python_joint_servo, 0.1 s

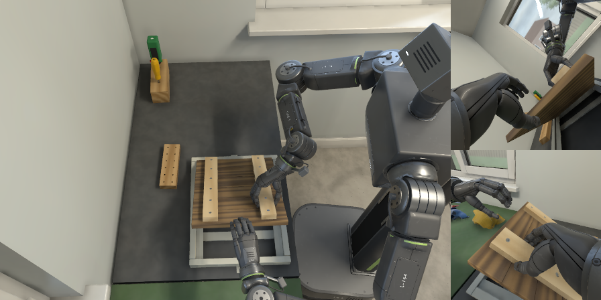R joints 64 18 -87 120 24 -69 109, 401 142 965, -8 58 -81, 99 14 0, 38, tips 12 17 104, 18 67 105, 3 67 105, -12 67 102, -23 70 92. L joints 7 56 -8 96 142 -64 -92, 466 252 1000, 31 -71 -63, -9 64 -76, 50, tips 12 -8 105, 18 -71 106, 3 -71 105, -10 -71 102, -23 -73 92. Torso joints 746. Base. Camera 473 627 1993, 6 -54 -84, -99 -10 0
right.servo_j([1.122, 0.309, -1.523, 2.093, 0.426, -1.201, 1.911])
right.gripper.move(0.038)
right.move_thumb(0.012, 0.017, 0.104)
right.move_index(0.018, 0.067, 0.105)
right.move_middle(0.003, 0.067, 0.105)
right.move_ring(-0.012, 0.067, 0.102)
right.move_little(-0.023, 0.070, 0.092)
left.servo_j([0.123, 0.985, -0.134, 1.673, 2.480, -1.110, -1.612])
left.gripper.move(0.050)
left.move_thumb(0.012, -0.008, 0.105)
left.move_index(0.018, -0.071, 0.106)
left.move_middle(0.003, -0.071, 0.105)
left.move_ring(-0.010, -0.071, 0.102)
left.move_little(-0.023, -0.073, 0.092)
torso.move(0.746)
base.move(0.000, 0.000, 0.000)

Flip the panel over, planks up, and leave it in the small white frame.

right.servo_j([1.124, 0.311, -1.520, 2.098, 0.428, -1.204, 1.912])
right.gripper.move(0.023)
right.move_thumb(0.017, 0.055, 0.087)
right.move_index(0.017, 0.043, 0.099)
right.move_middle(0.004, 0.053, 0.102)
right.move_ring(-0.011, 0.061, 0.101)
right.move_little(-0.024, 0.070, 0.092)
left.servo_j([0.147, 0.947, -0.175, 1.666, 2.446, -1.090, -1.619])
left.gripper.move(0.041)
left.move_thumb(0.012, -0.013, 0.105)
left.move_index(0.018, -0.067, 0.106)
left.move_middle(0.003, -0.066, 0.105)
left.move_ring(-0.010, -0.066, 0.102)
left.move_little(-0.023, -0.069, 0.092)
